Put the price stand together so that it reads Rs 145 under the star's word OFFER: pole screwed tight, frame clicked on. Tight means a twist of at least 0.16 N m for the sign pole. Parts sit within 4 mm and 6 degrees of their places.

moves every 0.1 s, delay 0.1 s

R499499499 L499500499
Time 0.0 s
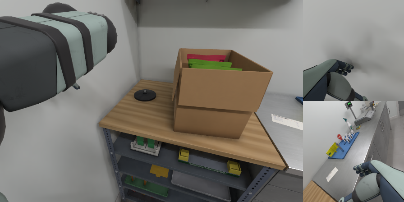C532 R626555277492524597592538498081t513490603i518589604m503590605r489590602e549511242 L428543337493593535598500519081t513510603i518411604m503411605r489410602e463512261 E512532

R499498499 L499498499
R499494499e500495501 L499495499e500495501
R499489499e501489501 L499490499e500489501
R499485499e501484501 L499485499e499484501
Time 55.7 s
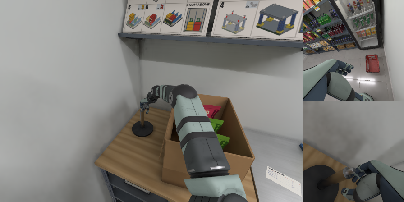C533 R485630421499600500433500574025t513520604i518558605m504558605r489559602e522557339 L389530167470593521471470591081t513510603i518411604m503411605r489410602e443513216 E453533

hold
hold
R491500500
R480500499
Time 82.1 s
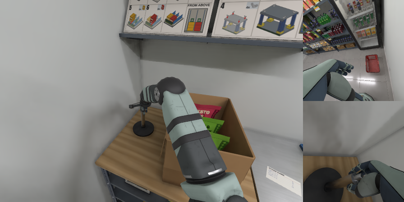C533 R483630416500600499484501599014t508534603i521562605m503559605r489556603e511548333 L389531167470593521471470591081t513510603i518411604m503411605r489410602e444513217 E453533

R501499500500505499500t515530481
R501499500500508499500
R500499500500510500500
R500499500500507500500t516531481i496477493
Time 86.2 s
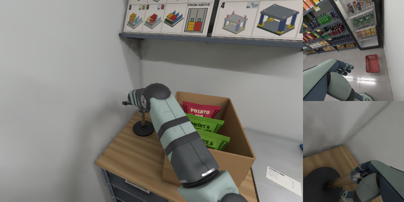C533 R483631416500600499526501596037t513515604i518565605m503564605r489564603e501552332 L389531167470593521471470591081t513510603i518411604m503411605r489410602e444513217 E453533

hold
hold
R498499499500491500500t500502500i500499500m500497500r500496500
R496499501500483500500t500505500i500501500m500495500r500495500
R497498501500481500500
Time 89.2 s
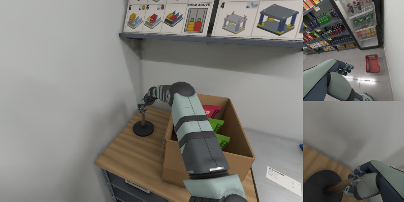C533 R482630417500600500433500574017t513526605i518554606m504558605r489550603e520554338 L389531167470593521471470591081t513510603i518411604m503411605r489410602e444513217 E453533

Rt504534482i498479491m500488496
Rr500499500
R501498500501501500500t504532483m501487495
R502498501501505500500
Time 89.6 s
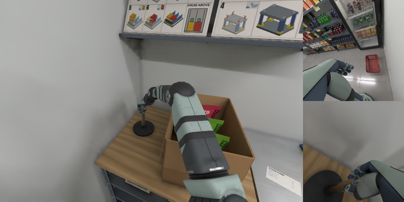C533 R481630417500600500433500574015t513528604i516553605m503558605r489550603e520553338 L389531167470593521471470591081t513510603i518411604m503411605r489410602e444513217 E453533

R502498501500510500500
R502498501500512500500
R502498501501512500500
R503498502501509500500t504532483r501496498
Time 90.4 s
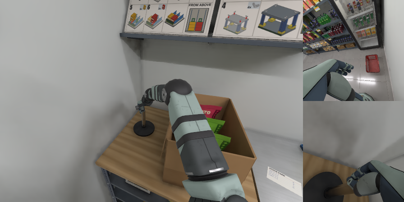C533 R481630417500600500450500586000t519543599i514547603m504554604r490549602e517550336 L389531167471593521471470591081t513510603i518411604m503411605r489410602e445513216 E453533

R506499499500506500500
R506499499500508499500t498517490m500490496r500495498
R506500499500511499500i502483493
R506500499500513500500t498518489
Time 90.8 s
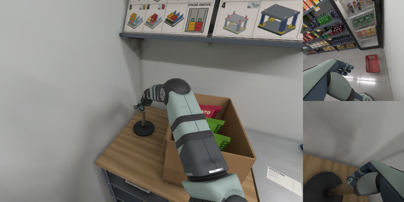C533 R481630417500600500457500591000t519544599i515547604m504553605r489548602e515549335 L389531167471593521471470591081t513510603i518411604m503411605r489410602e445513216 E453533

R507500499500513500500m500489496r501494498
R508500498499510499500i503483492
R507500497499506499500
R506500496499505499500i503482492
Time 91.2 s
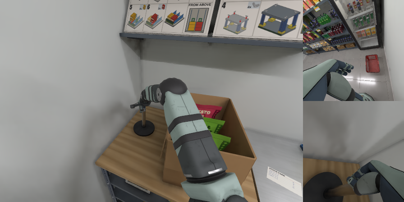C533 R481630418499600500471499596000t519544599i515547604m504552605r489548602e513549334 L389531167471593521471470591081t513510603i518411604m503411605r489410602e445513216 E453533

R505500496499505499500t498518488
R505500495500505499500
R504500495500506500500
R504500495499508500500m500489495
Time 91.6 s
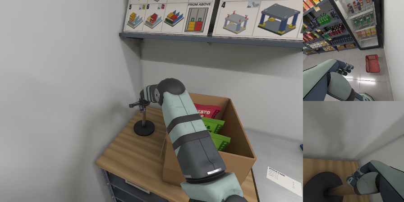C533 R481630418500600501477499597000t519544599i515547604m504552605r489548603e511549333 L389531167470593521471470591081t513510603i518411604m503411605r489410602e445513216 E453533

R504501495499511499500
R504501495499513499500
R504501495499512499500
R503501494499508500500
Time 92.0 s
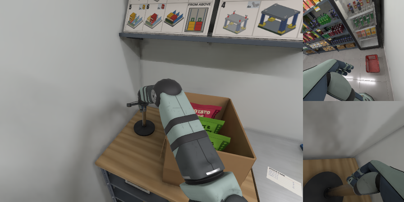C533 R481630418500600500491499600000t519544599i515547604m504551605r489548603e508549332 L389531167470593521471470591081t513510603i518411604m503411605r489410602e444513216 E453533

Ri502481491
hold
hold
R500498497500500500500
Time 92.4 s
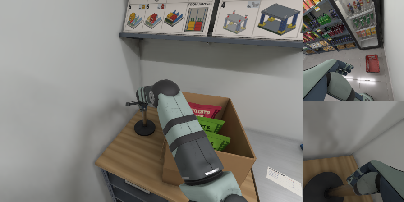C533 R481630418499600501496499600000t519544599i516548605m504551605r489548603e507550332 L389530166470593521471470591081t513510603i518411604m503411605r489410602e444513216 E453533

hold
hold
Rt498519488m500491496
hold
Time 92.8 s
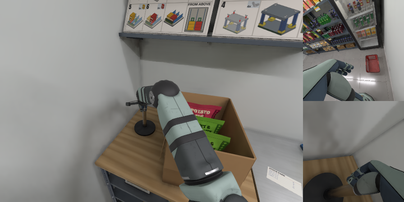C533 R481630419499600501495499600000t519544599i516548605m504551605r489548603e507550332 L389530166470593521471470591081t513510603i518411604m503411605r489410602e444513215 E453533

Rt499518489
Rt498513492i501484493m500493497r501496498
Rt495495500i501498498m500502499r500504500
Rt493475504i500513501m500509500r500513500
Rt493470504i499516501m500509500
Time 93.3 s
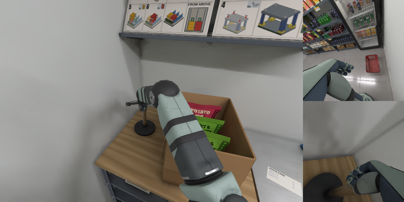C533 R481630419499600501495499600000t518541600i519549605m504554605r489552603e507550332 L389531166470593521471470591081t513510603i518411604m503411605r489410602e444513216 E453533

Rt496474503i499515501m499509500r501510499
Rt498487501i499507500
Rt500496500i499502500m500502500
Rr500501500
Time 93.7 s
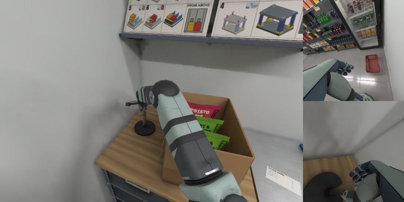C533 R481629419499600501496499600039t513513604i517565606m503564605r490563602e507550334 L389531167470593521471470591081t513510603i518411604m503411605r489410602e444513217 E453533

Rt500501500
Rt500502501i500499499
hold
hold
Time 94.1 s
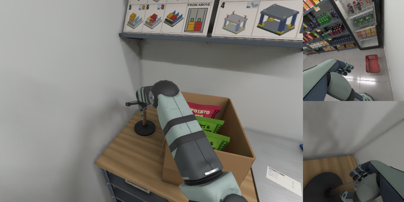C533 R481630419499600500496500600037t513514604i517564605m504564605r490564602e507550333 L389531167470593521471470591081t513510603i518411604m503411605r489410602e444513217 E453533

hold
hold
hold
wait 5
R501499499500501499500
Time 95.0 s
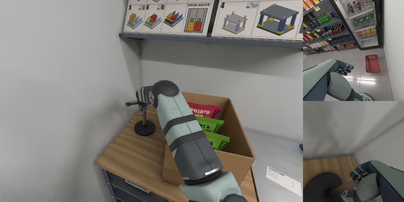C533 R481629419499600500496500600036t513515605i517564605m504564605r490564602e507550333 L389531167470593521471470591081t513510603i518411604m503411605r489410602e444513217 E453533

hold
R501498498500500500500
hold
R501499499
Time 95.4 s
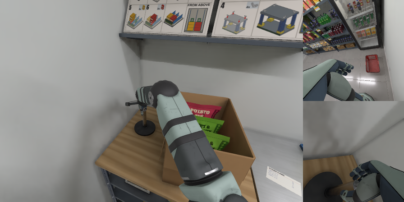C533 R481629419500600500496500600036t513515605i517564605m504564605r490564602e507550333 L389531167470593521471470591081t513510603i518411604m503411605r489410602e444513217 E453533

R502500498500495500500t500504500i500497500m500496500r500496500
R503502496500488500500t500505500i500496500m500495500r500495500
R503502496500483500500i500496500
R503501497500482500500t500504499i500498500m500499500
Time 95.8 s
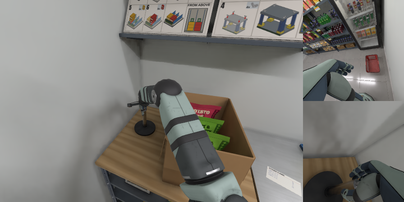C533 R482630418500600500481500598029t513519605i517560605m504560605r490560602e511549334 L389531167470593521471470591081t513510603i518411604m503411605r489410602e444513217 E453533

R503499498499481500500t501511497i500495499m500497499r500497500
R503499499499481500500t501518495i500491498m500495498r500497500
R503499499500482501500t501514496i500493498
R503500499500482501500t499491502i500503501m500499500r500502500
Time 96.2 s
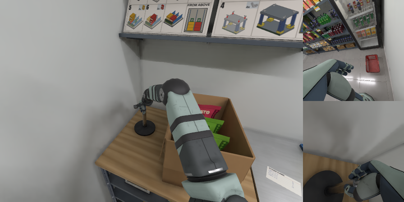C533 R483630418500600500455500589014t515530602i517553604m503559605r490557602e516550336 L389531167470593521471470591081t513510603i518411604m503411605r489410602e444513217 E453533

R503499500500482500500t497488503i500506502m500499501
R503500500500482500500t496487503i500506502
R504500498500487501500t498495501i500502501
R505499495500494501500t500500499
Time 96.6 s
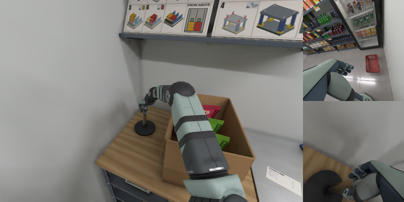C533 R484631418500600500434500575029t512517605i517559606m503559606r490559602e521554338 L389531167470593521471470591081t513510603i518411604m503411605r489410602e444513217 E453533

R504498493t501502500
Rt501502499
Rt500501500i500498499m500496499
Rt500501500i500497499m500495498
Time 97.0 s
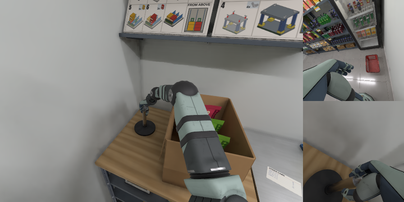C533 R485630417500600500433500574029t513520605i517560606m503562606r490559602e522553338 L389531167470593521471470591081t513510603i518411604m503411605r489410602e444513216 E453533

hold
R503499498t500503500i500498500m500497499r500496500
R505499500t500505500i500499500m501498499r500495500
R505499501t500505500r500495500
R504499500t500504500m500498499r500495500
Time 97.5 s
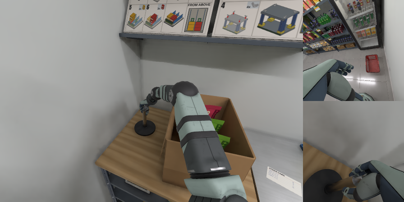C533 R486630418500600500433500574026t513524605i518562606m504562606r490555602e523554338 L389531167470593521471470591081t513510603i518411604m503411605r489410602e444513217 E453533

Rt500505500r500495500
Rm500499500r500495500
Rt500504500r500495500
Rt500505500r500495500
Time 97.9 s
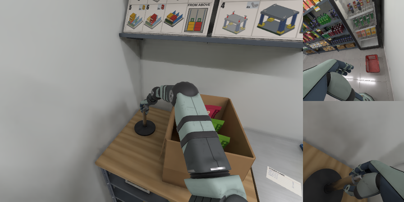C533 R486630418500600500433500574021t513529605i518563606m503562606r490549602e523554338 L389531167470593521471470591081t513510603i518411604m503411605r489410602e444513217 E453533

Rr500495500
Rt501507497i499492498m500496499r500508500
Rt502520491i499484496m500492497
R502499499500504500500t504530483i499477493m500488496
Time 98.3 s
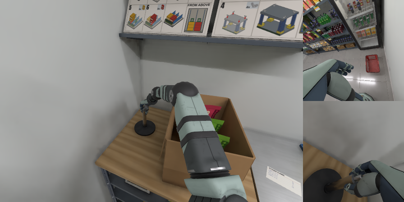C533 R486630418500600500433500574018t513531604i518562606m503561605r490552602e523554338 L389531167470593521471470591081t513510603i518411604m503411605r489410602e444513217 E453533

R502499498500509499500t504531482i499476492
R501499498500512499500
R501499499500512500500m501489496
R501499499500512500500
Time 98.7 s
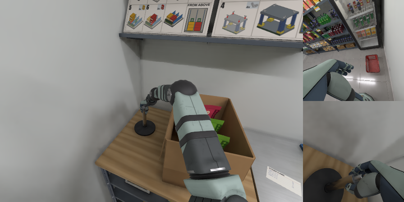C533 R486631418500600500444500583016t511532604i520561605m503561605r490555602e521551337 L389531167470593521471470591081t513510603i518411604m503411605r489410602e444513217 E453533

R501499499501513499500t507530483m501488496
R501499499501513499500
R502499500500513500500
R502499500500513500500
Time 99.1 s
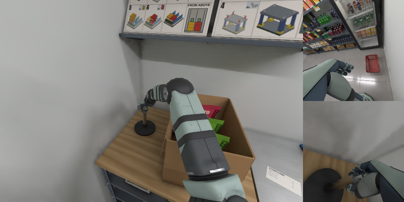C533 R485631418500600500459500591016t508533603i520560605m503561605r490555602e518549336 L389531167470593521471470591081t513510603i518411604m503411605r489410602e444513217 E453533

R502499500500513499500t511530483
R502499500500511499500
R502499500500507500500
R503499500500505500500t514530482i496479493
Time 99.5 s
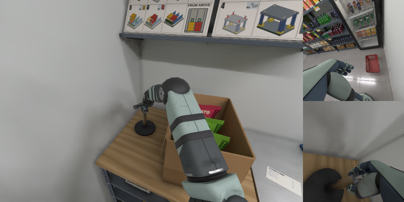C533 R485631418500600500472500596015t507533603i521559605m503562605r490555602e515549335 L389531167471593521471470591081t513510603i518411604m503411605r489410602e444513217 E453533

R503499500500505500500
R503499500501506499500
R503499500501506499500t515531482m500487496
R501499499500498500500
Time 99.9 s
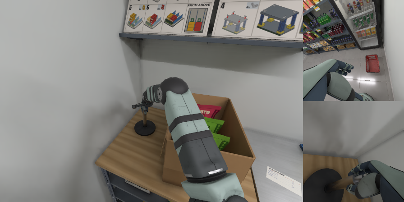C533 R485631418500600500477500597015t507533603i521559605m504562605r490555602e514548334 L389531167470593521471470591081t513510603i518411604m503411605r489410602e444513217 E453533

Rt516531482
hold
Rt516531481i496479493
hold
